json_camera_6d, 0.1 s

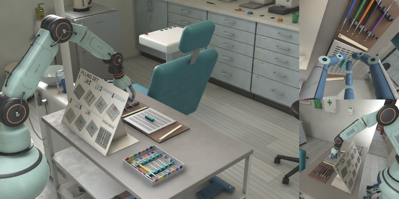R -111 -1 2051, 26 77 58, 72 -55 41, 17, tips 0 -16 147, 14 8 146, -14 8 147. Base. Camera 1015, -3 -90 -44
{"arm": {"position": [-0.111, -0.001, 2.051], "rotation": [-0.640, -0.317, 0.700, 0.725, -0.552, 0.413], "gripper": 0.017, "thumb": [0.000, -0.016, 0.147], "index": [0.014, 0.008, 0.146], "middle": [-0.014, 0.008, 0.147]}, "base": [0.000, 0.000, 0.000]}

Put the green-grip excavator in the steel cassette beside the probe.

{"arm": {"position": [-0.144, -0.004, 2.092], "rotation": [-0.640, -0.329, 0.694, 0.743, -0.496, 0.450], "gripper": 0.017, "thumb": [0.000, -0.017, 0.147], "index": [0.014, 0.009, 0.146], "middle": [-0.014, 0.008, 0.147]}, "base": [0.000, 0.000, 0.000]}
